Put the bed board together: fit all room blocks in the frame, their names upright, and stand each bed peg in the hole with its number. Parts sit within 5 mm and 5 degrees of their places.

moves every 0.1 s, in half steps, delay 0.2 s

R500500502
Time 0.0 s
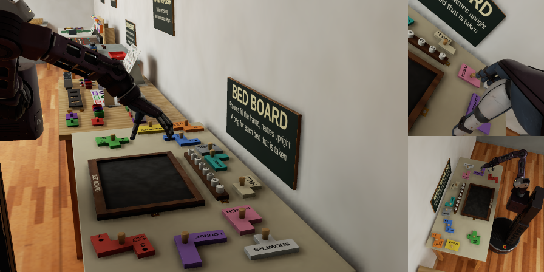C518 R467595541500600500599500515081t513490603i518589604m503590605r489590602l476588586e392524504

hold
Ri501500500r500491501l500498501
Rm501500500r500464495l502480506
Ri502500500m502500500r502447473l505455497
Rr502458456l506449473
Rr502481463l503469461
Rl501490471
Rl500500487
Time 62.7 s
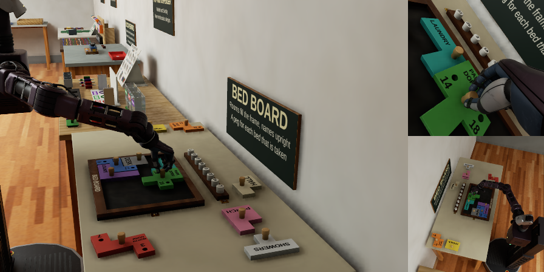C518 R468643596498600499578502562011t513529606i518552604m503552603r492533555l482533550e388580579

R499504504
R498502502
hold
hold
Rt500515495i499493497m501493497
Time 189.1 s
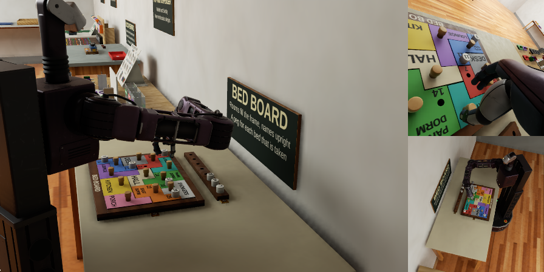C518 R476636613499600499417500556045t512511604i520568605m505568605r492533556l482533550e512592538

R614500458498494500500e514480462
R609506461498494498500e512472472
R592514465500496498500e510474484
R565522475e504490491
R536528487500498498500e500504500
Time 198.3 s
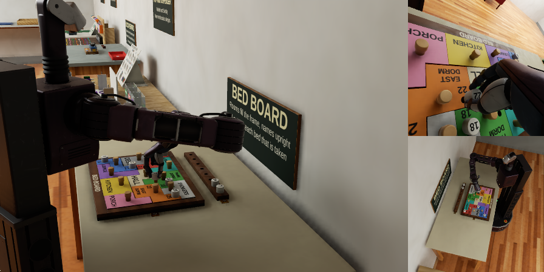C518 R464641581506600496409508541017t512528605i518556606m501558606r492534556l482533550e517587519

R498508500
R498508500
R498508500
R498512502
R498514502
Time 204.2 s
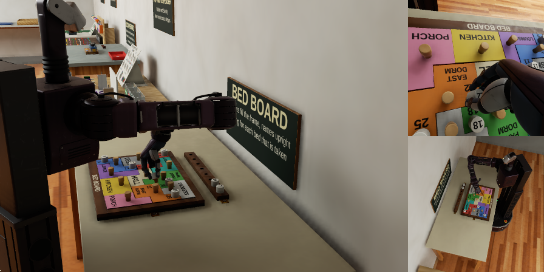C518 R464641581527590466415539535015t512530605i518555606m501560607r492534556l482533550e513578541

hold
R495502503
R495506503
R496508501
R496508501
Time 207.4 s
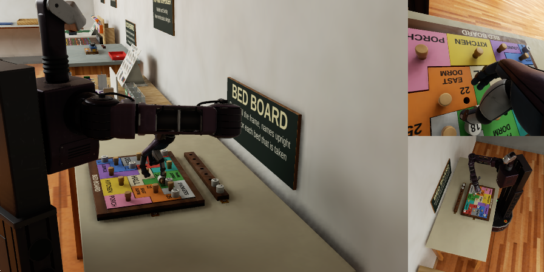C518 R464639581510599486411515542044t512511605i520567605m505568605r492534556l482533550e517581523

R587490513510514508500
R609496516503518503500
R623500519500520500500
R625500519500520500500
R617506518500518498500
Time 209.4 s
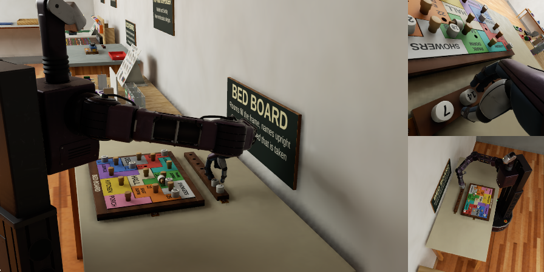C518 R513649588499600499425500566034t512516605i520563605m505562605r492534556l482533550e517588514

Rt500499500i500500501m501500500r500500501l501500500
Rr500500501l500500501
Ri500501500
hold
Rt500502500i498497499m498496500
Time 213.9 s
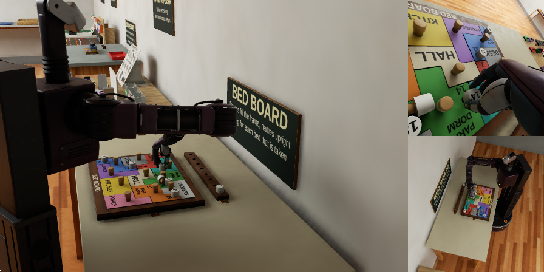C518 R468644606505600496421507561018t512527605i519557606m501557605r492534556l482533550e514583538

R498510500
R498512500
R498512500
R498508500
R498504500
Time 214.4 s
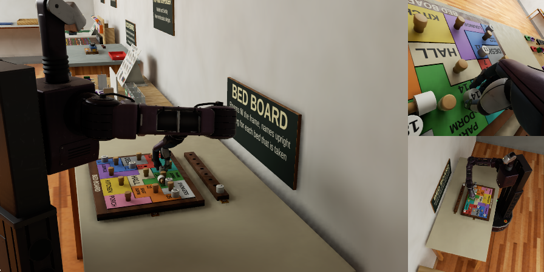C518 R468647606505600496421507561018t512527605i519557606m501557605r492534556l482533550e513585538

hold
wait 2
Rt500507498i500497499m500496499
Rt501500500i500499500m500499500
Rt500498500i500502500m500502500
Rt500496500i499504500m500504500
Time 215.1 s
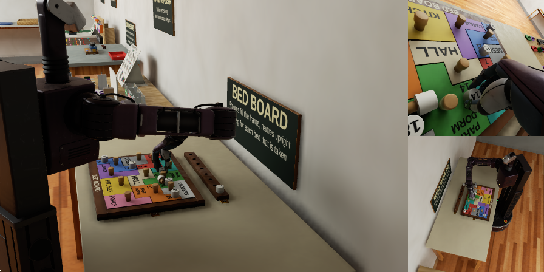C518 R468647606505600496421507561018t512527605i519558606m501558606r492534556l482533550e513585538

Rt500487499i500510499m500511499
Rt500484499i501511500m502513500
Rt500489499i501506500m503507500
Ri501501500m503500500
Rm502497500
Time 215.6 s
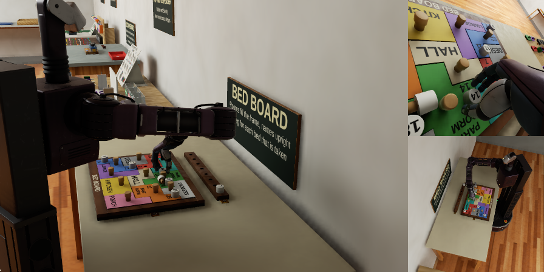C518 R468647606505600496421507561044t513513605i519569606m502570606r492534556l482533550e513585538

hold
R498490500m501499500
R498474500502500502500
R500460498503500505500
R508452493505502507500
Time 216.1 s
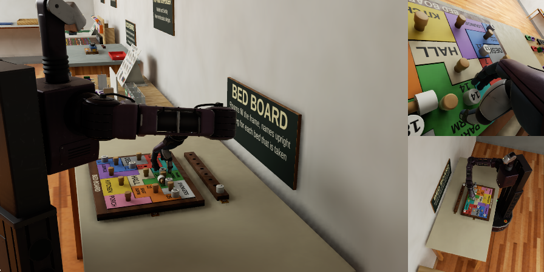C518 R468646606505600496421507561045t513511604i520568606m505568606r492534556l482533550e514584538

R526456483505506507500
R551470466503512505500e516484438
R572486452502518502500e515486421
R588494444500522500500e512492410
R595498439498522500500e506496407
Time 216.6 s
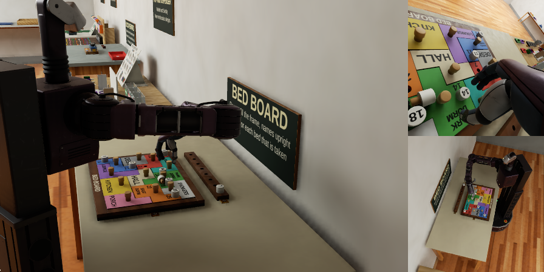C518 R476636601500600499425500566045t513511604i520568606m505568606r492534556l482533550e517581524

R600500438498524500500e500500408
R597500440500524500500e495496419
R595500439500524500500
R588506444498522500500
R574516451498518500500
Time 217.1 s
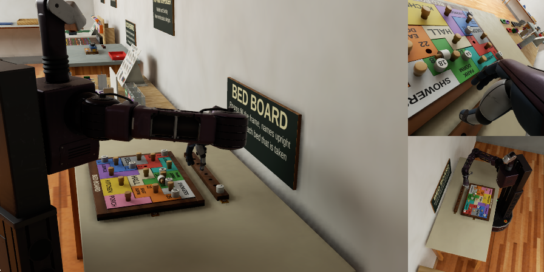C518 R502636585499600500441500581045t513511604i520568606m505568606r492534556l482533550e517580502

R552524468498512498500
R526528485500506498500
R507524495
hold
hold
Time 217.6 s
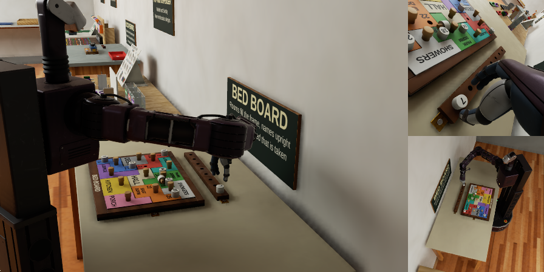C518 R517641576499600499451500587045t513511604i520568606m505568606r492534556l482533550e515582495

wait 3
R498498502
hold
hold
R496514499t500505500i500495500m500495500
R496530499
R496536499t500505500i500495500m500495500
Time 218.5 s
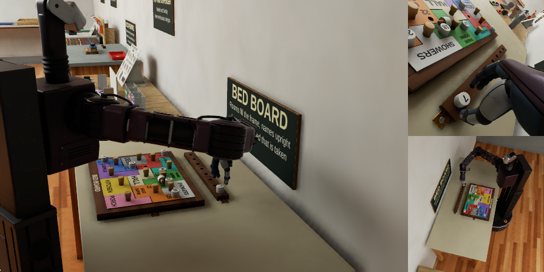C518 R517642576499600500451500587045t513511604i520568606m505567606r492534556l482533550e515583495

R498532502i500498500
R498520500t500509499i500495499m500495499r500500498l501500499
Rt500502500i500498500m500498500r499500500l501500500
Rt500499500i500501500m500501500r500500501
Ri500502500r500500501
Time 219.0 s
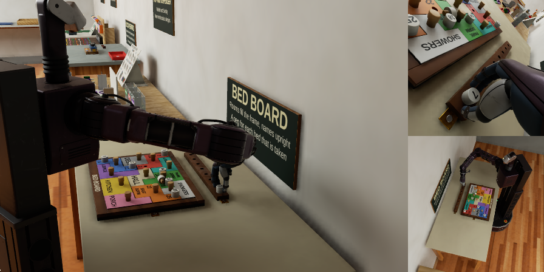C518 R516650576499600499451500587028t513520604i520560605m505560605r492534555l482533550e515585496

Rm500502500
hold
Rt500503500i498497500m498497500
Rt500506501i499497501m498496501
Rt500508501i500497501m498495500
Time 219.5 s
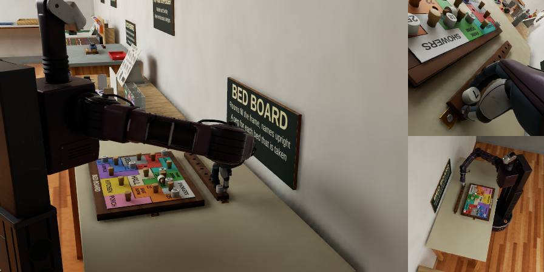C518 R516650576499600499451500587033t513517604i520562605m505562605r492534556l483533550e515585496

Rt501509500i500496500m499494499
Rt501511499i500494499m500493498
Rt502512498i500494499m500493497
Rt501514497i500494499m500493497
Rt500515496
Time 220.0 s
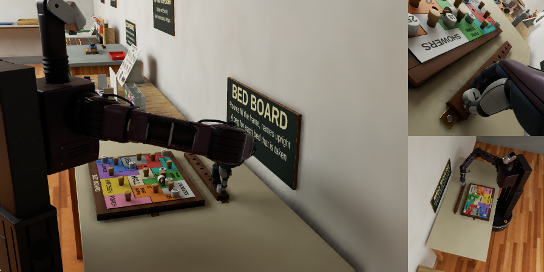C518 R516650576499600499451500587019t513526605i519557606m503557606r492534556l483533550e515585496

Rt499515496i499494499
R498500502t498515496
Rm501493498
hold
hold
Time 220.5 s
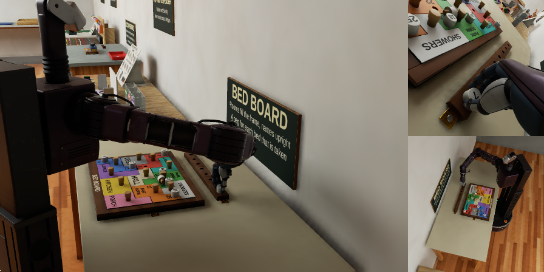C518 R516650576499600499451500587018t513527606i519558606m502557605r492534556l483533550e515585496

R498480502
R498460502
R493444505e501476494
R484440509e502472498
R463452527
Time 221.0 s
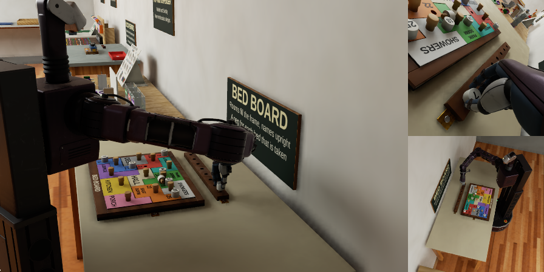C518 R516643576499600499451500587018t512528606i519558606m502558606r492534556l483533550e515582495

R439472546
R416486563
R402494573
R395498575e508492584
R395500575
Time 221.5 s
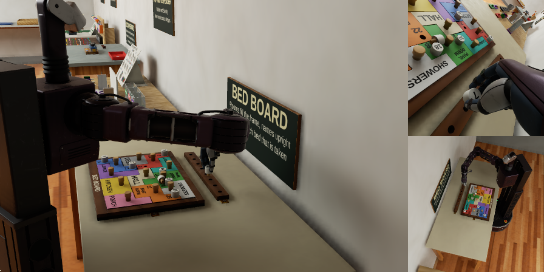C518 R502636587500600499451501587018t512528606i519558606m502558606r492534556l483533550e517580505

R395498575500502502500
R395498577
R395500575
R395500575
R398500574
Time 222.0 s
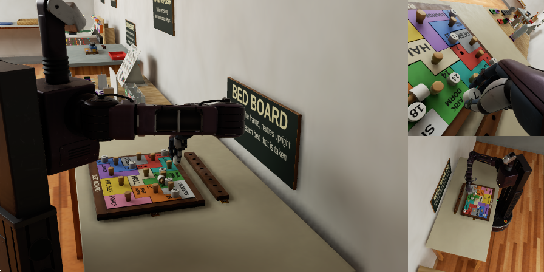C518 R475636607499600498452501587018t512528606i519558606m502558606r492534556l483533550e516579532

R408502566e458504595
R427512551
R451522534
R474532517
R493532505500500502500
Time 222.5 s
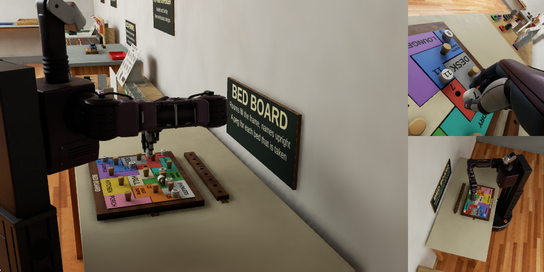C518 R452638624499600498452501588018t512528606i519558606m502558606r492534556l483533550e506582555

R498522500
hold
hold
hold
R500500500500496500500
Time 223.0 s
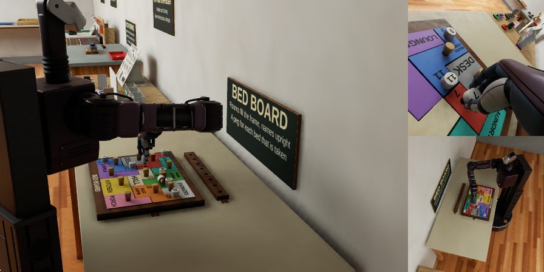C518 R450643625498600498452501588018t512528606i519558606m502558606r492534556l483533550e505586555

R500500500500492500500
R500500500500488500500
R498500498500488500500
R498504498
R498508500
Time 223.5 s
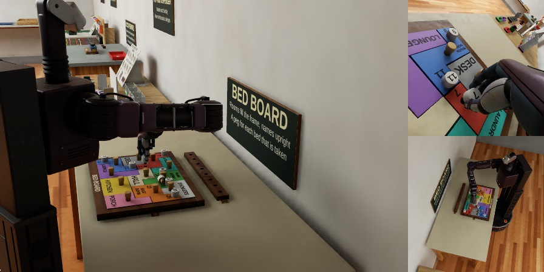C518 R450643625498600498446501584018t512528606i519558606m502558606r492534556l483533550e505585555

R498508500
R498508500
R498510500
R498514500
R498512502
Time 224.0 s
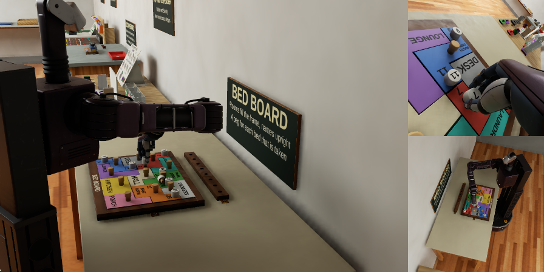C518 R451645625498600498445501583018t512528606i519558606m502558606r492534556l483533550e505587555

R498508502
hold
hold
R498500500
hold
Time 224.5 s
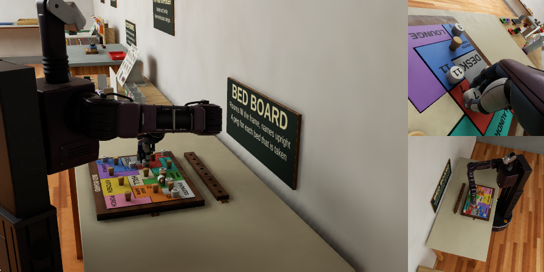C518 R451648625498600498445501583018t512528606i519558606m502558606r492534556l483533550e504588555

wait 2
Rt500507498i500497499m500496499
Rt501500500i500499500m500499500
Rt500498500i500502500m500502500
Rt500496500i499504500m500504500
Rt500487499i500510499m500511499
Rt500487498i500508499m502510499
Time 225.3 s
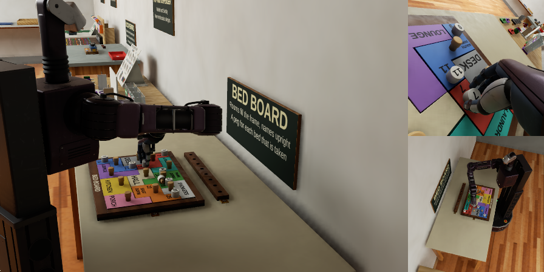C518 R451647625498600498445501583023t512525606i519560606m502560606r492534556l483533550e504588555

Rt500492499i501502500m503504500
Ri501498500m503497500
R498490500
R498472500t500501500m501497500
R498456498500498500500
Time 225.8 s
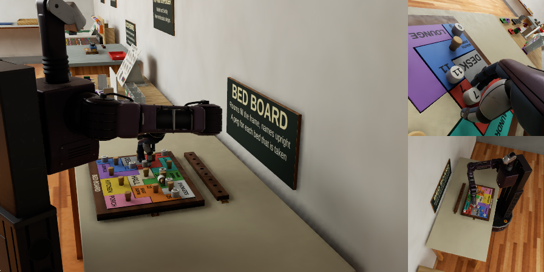C518 R451647625498600498445501583039t512514605i520565606m505565605r492534556l483533550e505588555

R499444496500494500500e506456499
R502446490500488500500e510458492
R506462481500480500500e512478484
R510480472500472500500
R515490469500466498500
